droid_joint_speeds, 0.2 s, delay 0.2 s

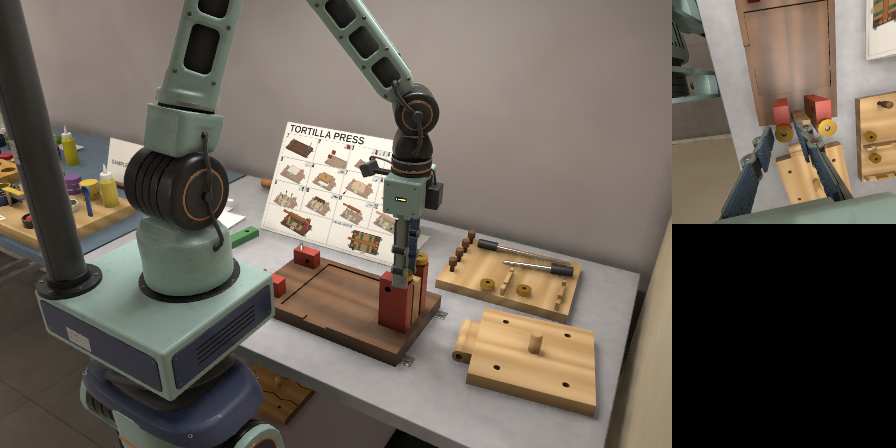R joints 3 18 -43 130 20 38 22, 297 -234 1006, 0 0 -100, 99 14 0, 38. Torso joints 431. Base. Camera -441 -556 1500, 75 47 -45, 53 -85 0

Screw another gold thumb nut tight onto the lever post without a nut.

[0.38, -0.08, 0.43, 0.00, -0.22, -0.03, -1.73, 0.72, 0.000, 0.000, 0.000, 0.00]
